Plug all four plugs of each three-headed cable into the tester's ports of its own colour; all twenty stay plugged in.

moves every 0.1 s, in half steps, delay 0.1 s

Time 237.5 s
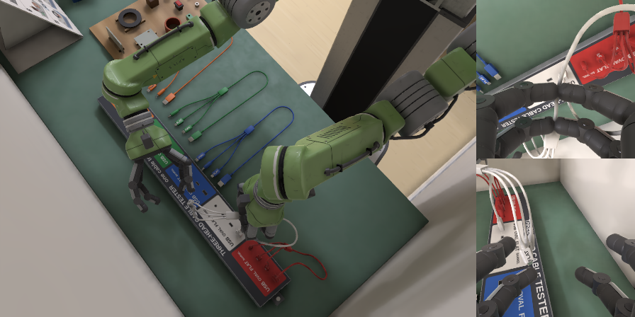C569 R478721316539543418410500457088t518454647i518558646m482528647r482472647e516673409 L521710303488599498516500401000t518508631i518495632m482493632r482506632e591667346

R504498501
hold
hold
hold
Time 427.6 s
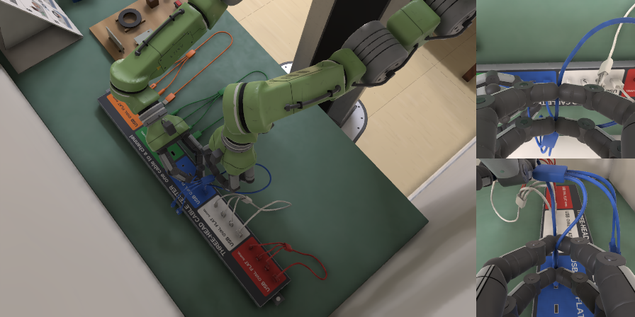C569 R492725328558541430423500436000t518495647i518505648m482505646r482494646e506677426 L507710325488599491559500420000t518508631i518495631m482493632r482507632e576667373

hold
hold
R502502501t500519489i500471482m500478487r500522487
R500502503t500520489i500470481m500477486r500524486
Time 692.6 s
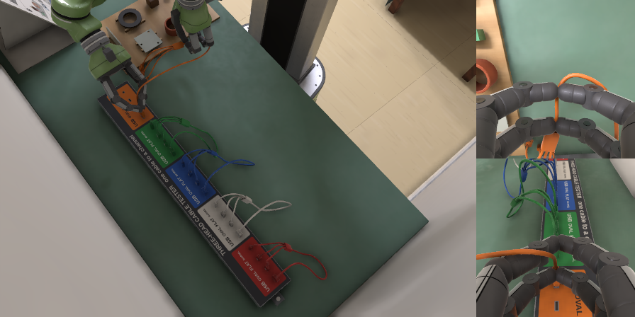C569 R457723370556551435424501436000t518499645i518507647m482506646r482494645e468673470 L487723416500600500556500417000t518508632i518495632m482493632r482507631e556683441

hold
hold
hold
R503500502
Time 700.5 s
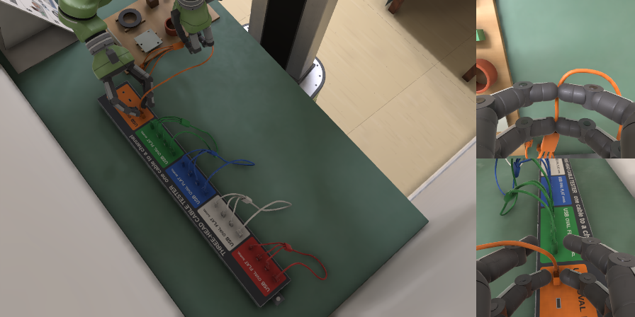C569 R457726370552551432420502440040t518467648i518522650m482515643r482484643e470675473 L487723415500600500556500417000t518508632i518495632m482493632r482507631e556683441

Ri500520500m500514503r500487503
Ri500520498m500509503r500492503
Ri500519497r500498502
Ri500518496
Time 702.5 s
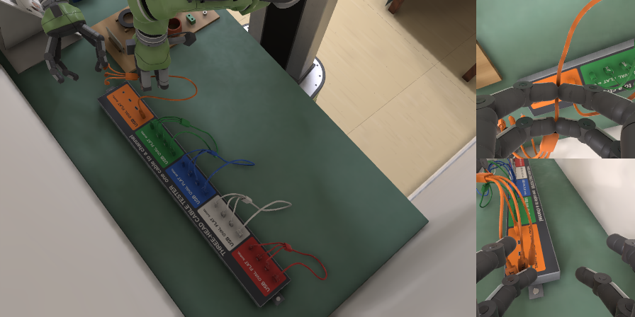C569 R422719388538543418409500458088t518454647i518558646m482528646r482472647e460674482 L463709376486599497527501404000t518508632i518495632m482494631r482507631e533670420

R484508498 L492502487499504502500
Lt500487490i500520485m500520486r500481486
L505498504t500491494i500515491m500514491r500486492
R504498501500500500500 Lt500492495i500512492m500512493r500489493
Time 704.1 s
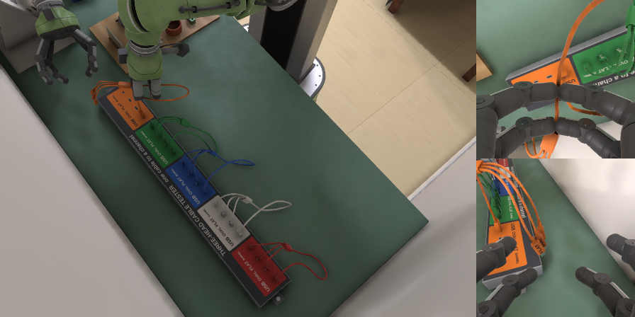C569 R419720388535543416408500461088t518454647i518558646m482528646r482472647e460674482 L461710375485599497525500403000t518508632i518495632m482494632r482507632e532670418

hold
hold
hold
hold
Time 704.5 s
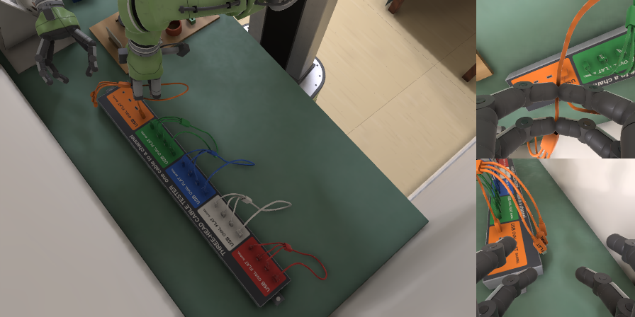C569 R419720388535543416408500461088t518454647i518558646m482528646r482472647e460674482 L461710375485599497525500403000t518508632i518495632m482494632r482507631e532670418

hold
hold
hold
hold
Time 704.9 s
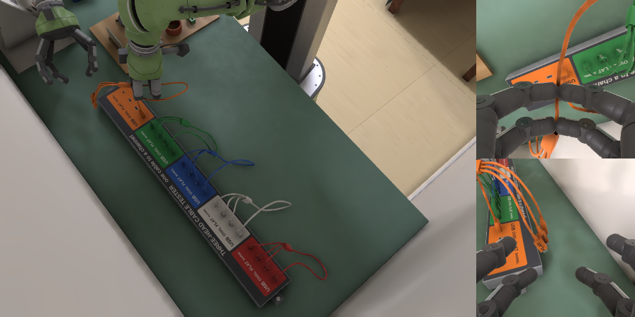C569 R419720388535543416408500461088t518454647i518558646m482528646r482472647e460674482 L461710375485599497525500403000t518508632i518495632m482494632r482507632e532670418

Lr500488493
Li500513492m500513492
Li500513491r500487492
Lt500491494m500514491
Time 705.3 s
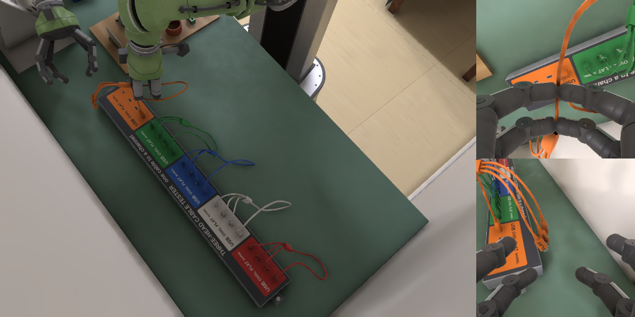C569 R419720388535543416408500461088t518454647i518558646m482528646r482472647e460674482 L461710375485599497525500403000t518508632i518495632m482494632r482507632e532670418

R506498499 L502498504500496500500i500514491
R511498495500504500500 L499498514500482500500i500515490r500486491
R516498492500506500500 L496498526500468500500t500490493m500515490
R521498491500506500500 L494498532500462500500r500485490
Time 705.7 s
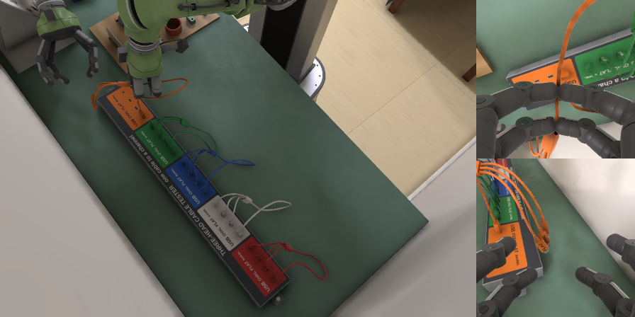C569 R420721387533543416407500463088t518454647i518558646m482528646r482472647e462675483 L460710377486599495536500407000t518508632i518495632m482494632r482507632e532670420

R523498489500506500500 L494496532499460502500t500489492i500517488m500517488r500484489
R521498488500506500500 L492498531500460500500t500488491i500519486m500519487r500482487
R520500490500506500500 L490498530500462500500t500486490i500520485m500520485r500480486
R520500490500506500500 L489498529500462500500t500485489i500522483m500522484r500479484
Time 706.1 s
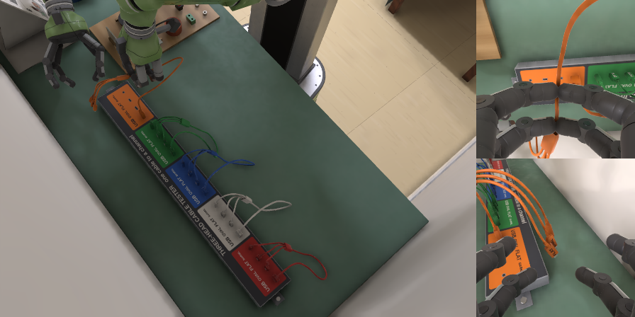C569 R424721385530543415406500467088t518454647i518558646m482528646r482472647e466677484 L458709383488599491561500421000t518508632i518495632m482494632r482507631e531672424

R517500490 L491498526500466500500
R511498495499502502500 L497498515500480500500
Lt501488491i500519486m500519487r500482487
Lt500492494i500513491m500513492r500487492
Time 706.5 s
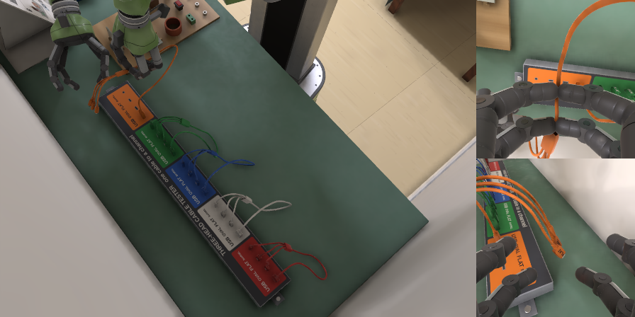C569 R426721383528543414405499469088t518454647i518558646m482528646r482472647e468677484 L457709387490599489573500431000t518508632i518495632m482494632r482507631e529672426

L503498500t500492495i500512492m500512493r500489493
hold
hold
R504500501
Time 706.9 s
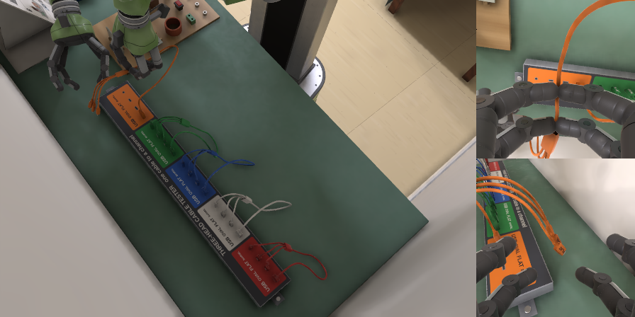C569 R426721383528543414405499469088t518454647i518558646m482528646r482472647e468677484 L457709387490599489572500431000t518508632i518495632m482494632r482507632e529672426

R506500499
hold
L504498501
hold
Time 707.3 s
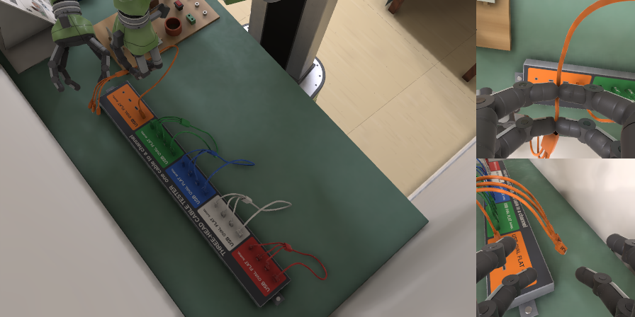C569 R426721383528543414405499469088t518454647i518558646m482528646r482472647e468678484 L457709387490599489572500431000t518508632i518495632m482494632r482507632e529672426

hold
R515498483494512508500
R525498466490522517500
R532502456486526522500
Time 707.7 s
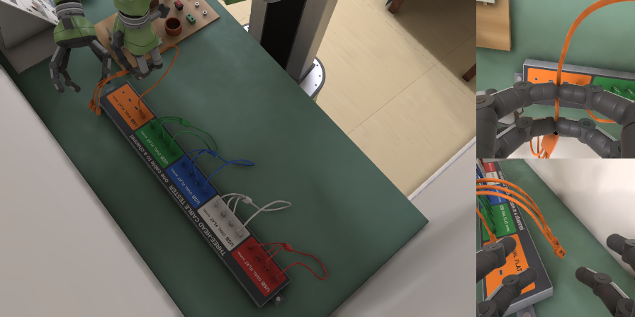C569 R428721380519541411403494476088t518454647i518558646m482528646r482472647e473680486 L457710387490599489572500431000t518508632i518495632m482494632r482507632e530672426

R527504456485526524500
R520512460487522521500
R509514464491516516500
R504510478
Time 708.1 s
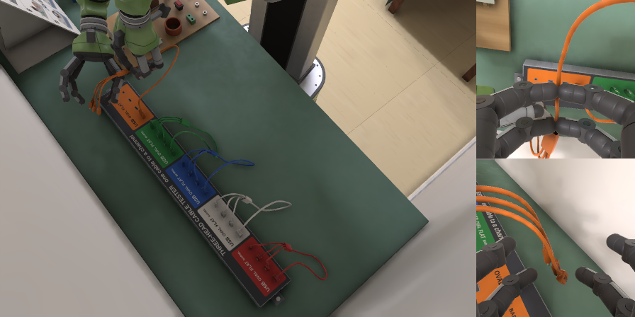C569 R432723371500534406403478492088t518454647i518558646m482528646r482472647e480684487 L457709387490599489572500431000t518508632i518495632m482494632r482507632e529672426

R501504491499504502500
hold
R503498502
R503496502
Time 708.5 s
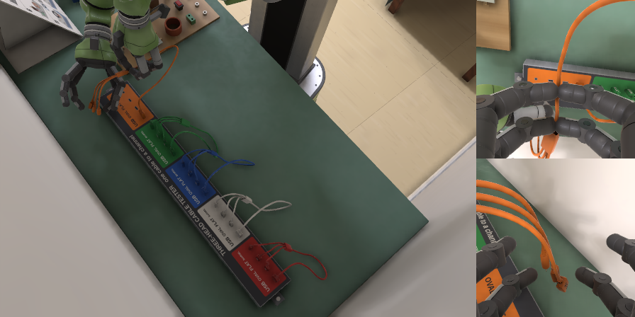C569 R431723370498534406403478494088t518454647i518558646m482528646r482472647e480684487 L457709387490599489572500431000t518508632i518495632m482494632r482507632e530672426

hold
L502498501
R502496501
hold
hold
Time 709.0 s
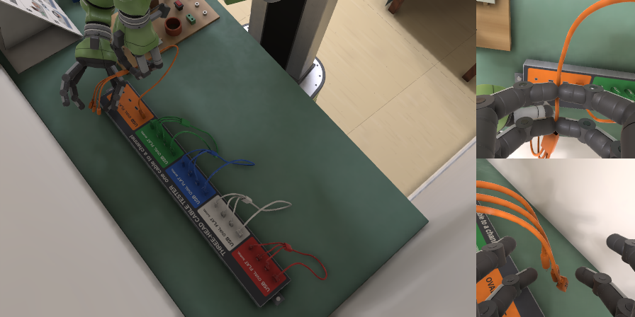C569 R431723370498534406403478494088t518454647i518558646m482528646r482472647e481684487 L457709387490599489572500431000t518508632i518495632m482494632r482507632e529672426

R503498500
hold
R503498500
R504496498
R504494498
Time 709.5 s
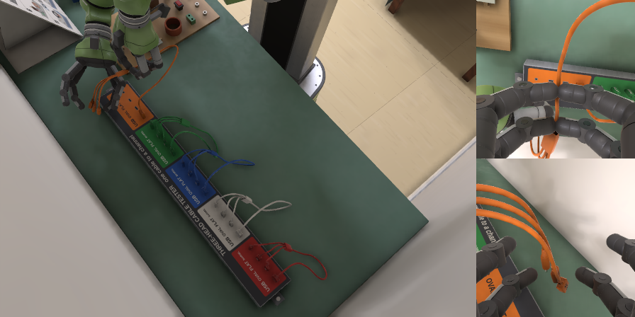C569 R431723370498534406403478494088t518454647i518558646m482528646r482472647e481684487 L457709387490599489572500431000t518508632i518495632m482494632r482507632e529672426

hold
hold
hold
Rm500485501r500515501
Rm500486501
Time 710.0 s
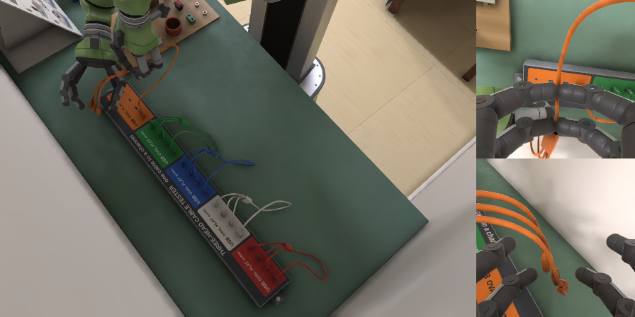C569 R432722369498534406403478494088t518454647i518558646m482528646r482473647e481684487 L457709387490599489572500431000t518508632i518495632m482494632r482507632e529672426

Rm500485501r500516500
Rm500488499r500511499
Rm500492499
hold
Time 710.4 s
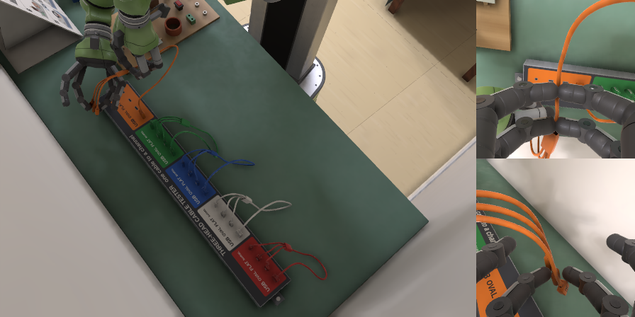C569 R432722369498534406403478494088t518454647i518558646m482511647r482490647e481684487 L457709387490599489572500431000t518508632i518495632m482494632r482507632e529672426

Rm500495498r500504498
Rm500492497r500506497
Rm500490496r500508496
Rm500488496r500509496
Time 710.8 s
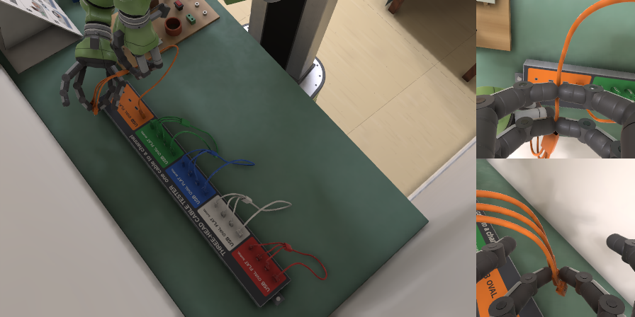C569 R432722369498534406403478494088t518454647i518558646m482510647r482490647e481684487 L457709387490599489572500431000t518508632i518495632m482494632r482507632e529672426

Rm500487495r500510496
Rm500486495r500511496
R505498504
R515498516
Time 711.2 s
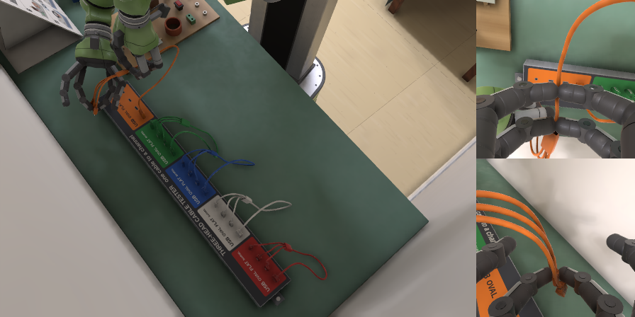C569 R432722369498534406403478494088t518454647i518558646m482509647r482490647e481684487 L457709387490599489572500431000t518508632i518495632m482494632r482507632e529672426

R524500528
R521500523
R510498510
hold
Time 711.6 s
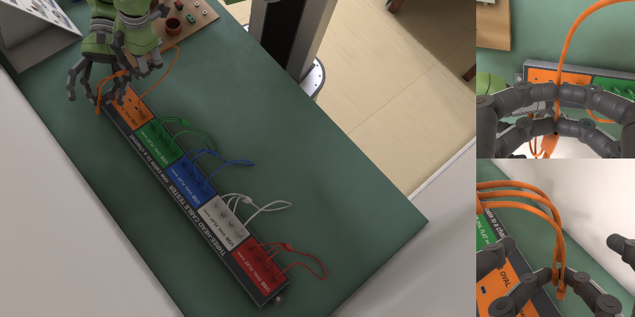C569 R435722373498534406403478494088t518454647i518558646m482508648r482490647e484685491 L457709387490599489572500431000t518508632i518495632m482494632r482507632e529672426

hold
hold
hold
hold
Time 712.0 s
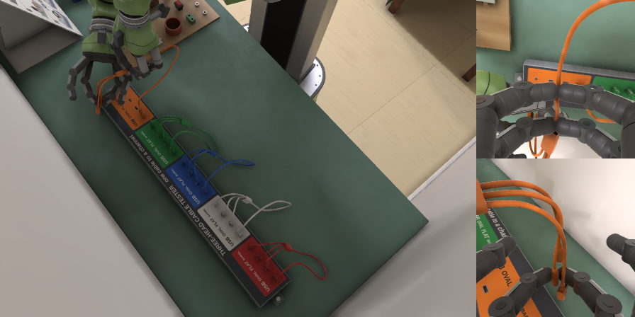C569 R435723373498534406403478494088t518454647i518558646m482508648r482490647e484685491 L457709387490599489572500431000t518508632i518495632m482494632r482507632e529672426

R503500502
hold
hold
hold
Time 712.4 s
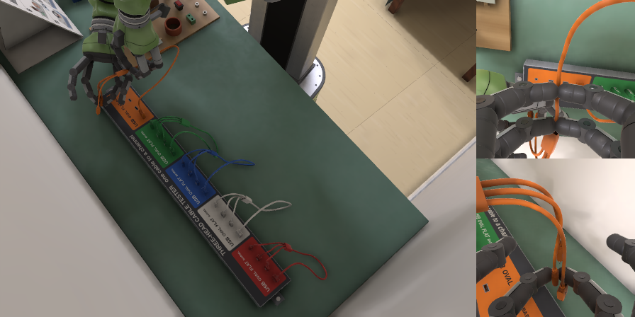C569 R435723373498534406403478494088t518454647i518558646m482508648r482490647e484685491 L457709387490599489572500431000t518508632i518495632m482494632r482507632e529672426

hold
Rt500505500i500494500m500498499r500501499
hold
Rt500505500
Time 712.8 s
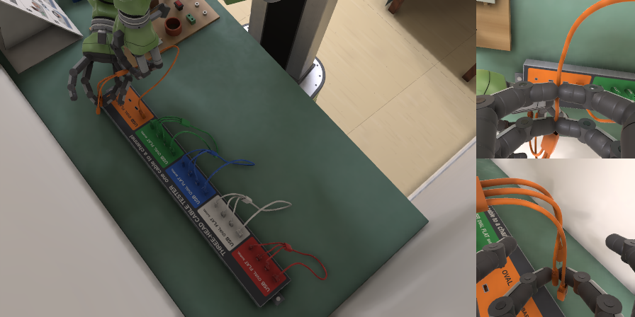C569 R435723373498534406403478494080t518458647i518554646m482509648r482489647e484685491 L457709387490599489572500431000t518508632i518495632m482494632r482507632e529672426

Rt500505500i500494500
Rt500505500i500494500r500501500
Rt500505500i500494500
Rt500505500i500494500
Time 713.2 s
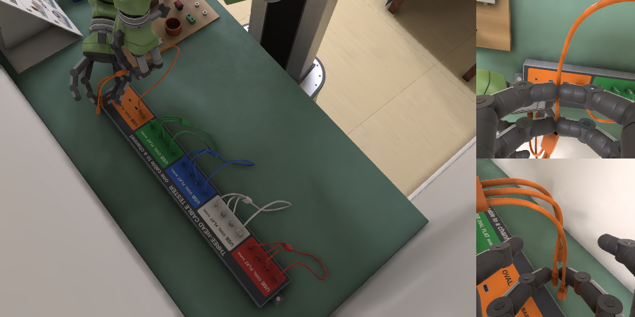C569 R435723373498534406403478494068t518463647i518548646m482509648r482488647e484685491 L457709387490599489572500431000t518508632i518495632m482494632r482507632e529672426

Rt500505500i500495500
Rt500505500i500495500r500502499
Rt500505500i500495500
Rt500505500i500495500
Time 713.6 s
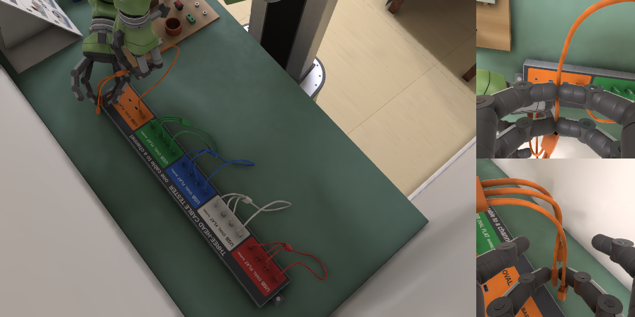C569 R435723373498534406403478494057t518469647i518542646m482509648r482488647e484685491 L457709387490599489572500431000t518508632i518495632m482494632r482507632e529672426

Rt500505500i500495500
Rt500505500i500495500
Rt500505500i500495500
Rt500505500i500495500
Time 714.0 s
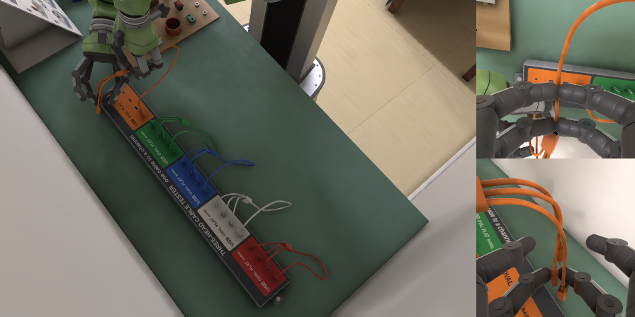C569 R435723373498534406403478494045t518475647i518536646m482509648r482488647e484685491 L457709387490599489572500431000t518508632i518495632m482494632r482507632e529672426

Rt500505500i500495500
Rt500505500i500495500
Rt500505500i500495500
Rt500505500i500495500
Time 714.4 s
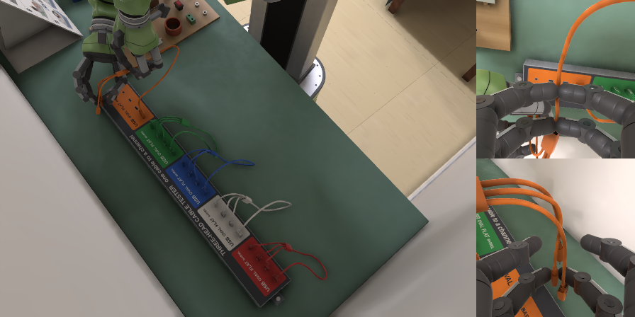C569 R435723373498534406403478494034t518481647i518531646m482509648r482488647e484685491 L457709387490599489572500431000t518508632i518495632m482494632r482507632e529672426

Rt500505500i500495500
Rt500505500i500495500
Rt500505500i500495500
Rt500505500i500495500
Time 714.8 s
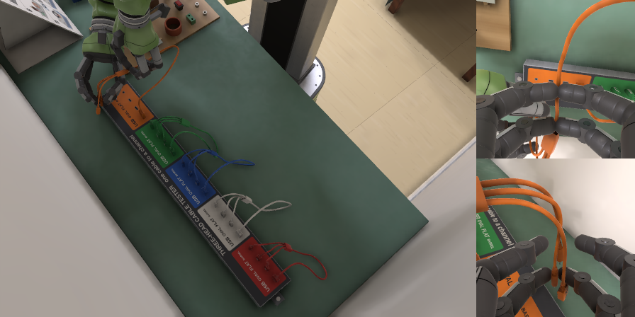C569 R435723373498534406403478494022t518488647i518525646m482509648r482488647e484685491 L457709387490599489572500431000t518508632i518495632m482494632r482507632e529672426

Rt500505500i500495500
Rt500505500i500495500
Rt500505500i500495500
Ri500495500
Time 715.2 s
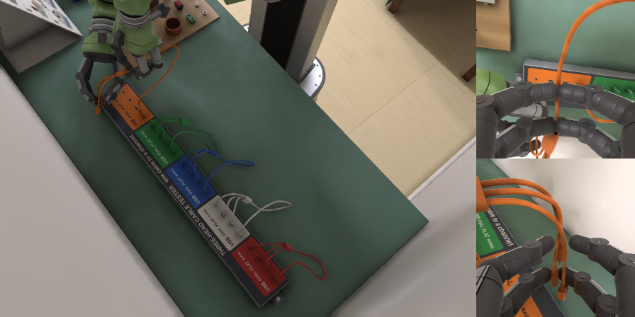C569 R435723373498534406403478494010t518494647i518520646m482509648r482488647e484685491 L457709387490599489572500431000t518508632i518495632m482494632r482507632e529672426

Ri500495500
Ri500495500
Ri500495500
Ri500495500
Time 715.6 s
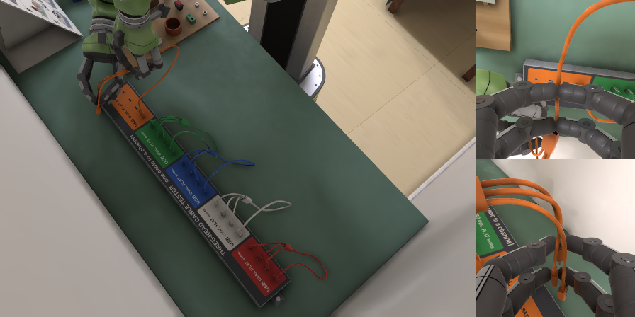C569 R435723373498534406403478494002t518496647i518514646m482509648r482488647e484685491 L457709387490599489572500431000t518508632i518495632m482494632r482507632e529672426

Ri500495500
Ri500495500
Ri500495500
Ri500495500
Rt500502499i500497499m500495498r500504499
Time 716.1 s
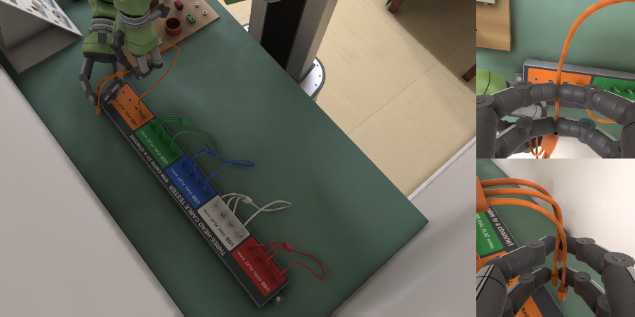C569 R435723373498534406403478494000t518495647i518509647m482509648r482488647e484685491 L457709387490599489572500431000t518508632i518495632m482494632r482507632e529672426

Rt500513493i500482491m500480490r500519491
Rt500506497i500493496m500490495r500509496
Rt500504499i500496498m500493498r500506498
Rt500503499m500494498
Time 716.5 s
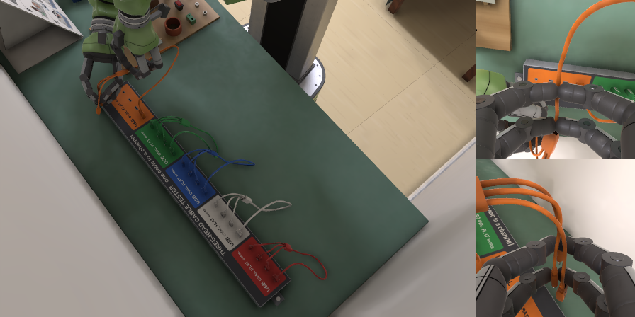C569 R435723373498534406403478494000t518496646i518508647m482508647r482489647e484685491 L457709387490599489572500431000t518508632i518495632m482494632r482507632e529672426

Ri500496498
R506496502500494500500t500503498m500493497 L509498491500510500500
R513496502502484497500i500496498 L518498479500524500500
R516496502504480495500 L526500472499532502500
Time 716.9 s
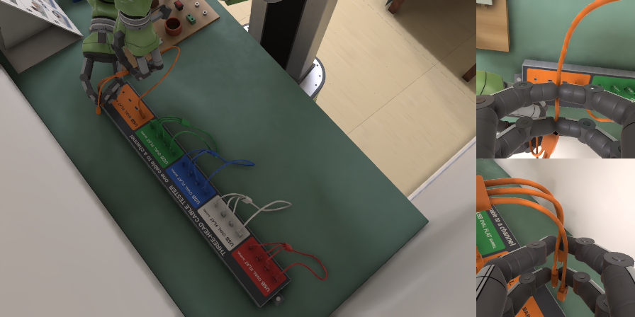C569 R436723374503535406403479489000t518496646i518509646m482508647r482489647e483684490 L458709385489599490567500426000t518508632i518495632m482494632r482507632e530672425

R516496502505478494500 L527500470500536503500
R518496503505478494500t500502499 L526502472500536500500
R519498501503478492500 L526500472500536500500t500491494i500513491m500513491r500487492
R520500503502478494500 L529502477500536500500i500514490m500514490r500486491
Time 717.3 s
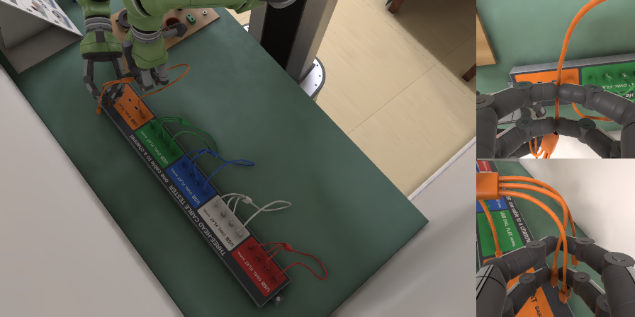C569 R440723374519537409405484474000t518496646i518509646m482508647r482489647e479683487 L463710379486599493546500411000t518508632i518495632m482494632r482507632e534672422

R520498503504476495500 L530502480500536500500t500492495i500512492m500512492r500488493
R523500502505476494500 L530500480498534499500t500491494i500513491m500513491r500487492
R523500502505478494500 L530502482500534500500
R525502503505478494500 L530504482500536500500t500492495i500512493m500512493r500489493
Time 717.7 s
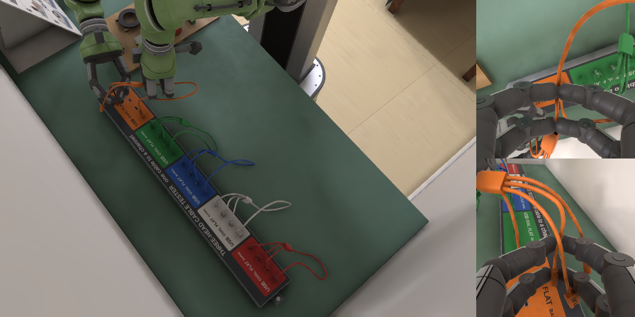C569 R445723374535538414410489458000t518496646i518509646m482508647r482489647e474681483 L469710375485599497522500402000t518508632i518495632m482493632r482507632e538673420

R526502502505478494500 L529504484500536500500i500512492m500512492r500488493
R527506500504478495500t500514493i500480490m500477488r500522489 L526504484500536500500
R526506499504480495500t500529479i500460469m500457466r500543468 L526504484500536500500
R526508499504482495500t500540463i500448445m500446441r500554444 L526506484498536499500
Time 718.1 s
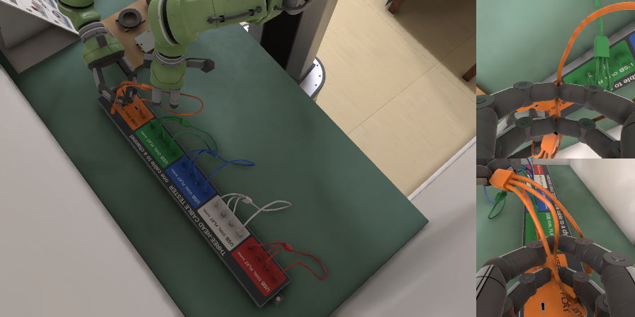C569 R450724375549538422417494445000t518497646i518507646m482507647r482490646e470679478 L474711371484599501496500400000t518508632i518495632m482493632r482507632e541672418

R523506499502484497500t500539464m500447442 L526506484498534499500
R517506500501490498500t500538465i500449446r500553446 L517504490500524500500
R509500501501496498500t500538466m500448443r500552447 L508500496500512500500
Rt500537467
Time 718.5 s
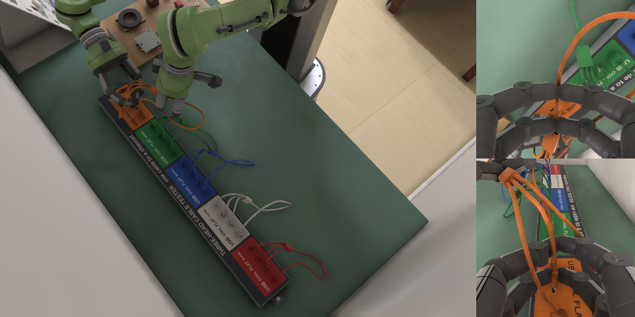C569 R453726374555538426421496439000t518499644i518507645m482506646r482491645e468677475 L478713369485599504479500402000t518508632i518495632m482493632r482507632e542672417

R502498501m500448444
hold
hold
hold
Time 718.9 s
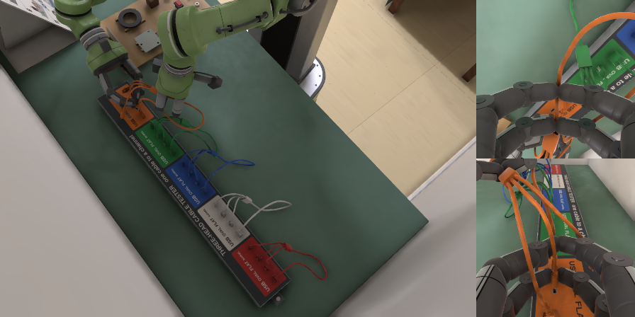C569 R454726374556538426421496439000t518499644i518507645m482506646r482491645e468677475 L478713369485599503478500402000t518508632i518495632m482493632r482507632e542672417

hold
hold
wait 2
R500502503
R500504503
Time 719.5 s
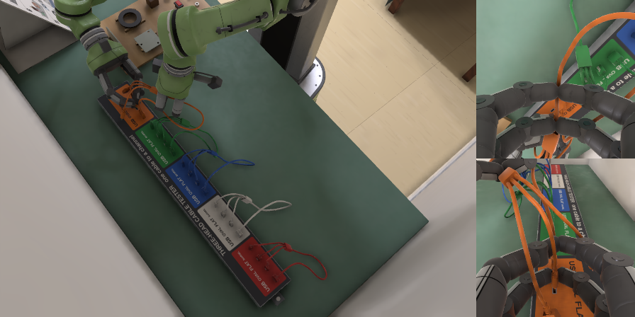C569 R453726374555538426421496439000t518499644i518507645m482506646r482491645e468677475 L478713369485599503478500402000t518508632i518495632m482493632r482507632e542672417

hold
R502500501
Li500513492m500513492
Lt500491494i500513491r500487492
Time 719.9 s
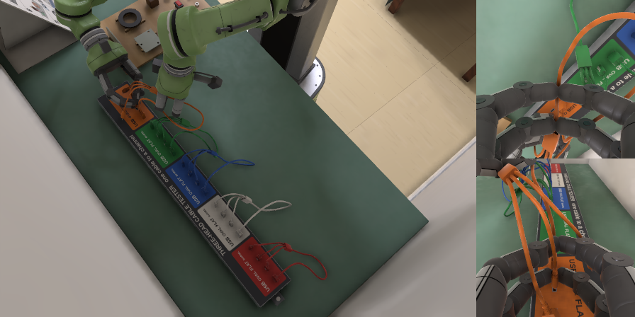C569 R453727375555538426421496439000t518499644i518507645m482506646r482491645e468677475 L478713369485599503478500402000t518508632i518495632m482493632r482507632e542672417

Lm500514491
Li500514491
R502500501 Li500514490m500515490r500486491
R503504500 Lt500490493i500515490
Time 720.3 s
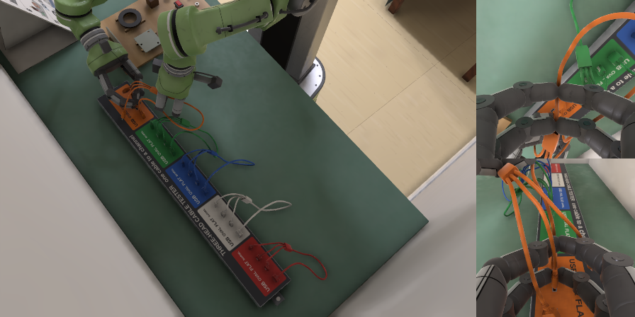C569 R453727375555538426421496439000t518499644i518507645m482506646r482491645e468677475 L478713369485599503478500402000t518508632i518495632m482493632r482507632e542672417

Lr500485490
hold
Li500516489m500516490
hold
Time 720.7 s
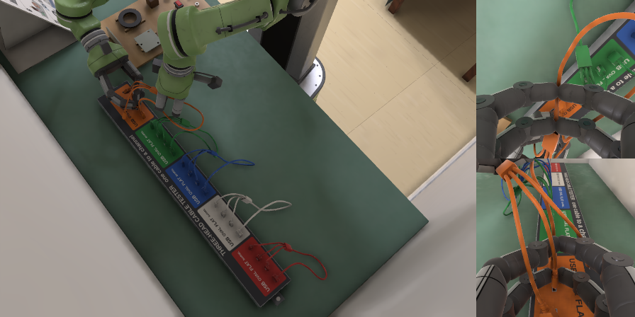C569 R453727374555538426421496439000t518499644i518507645m482506646r482491645e468678475 L478713369485599503478500402000t518508632i518495632m482493632r482507632e542672417

hold
R502500504
hold
R503500502
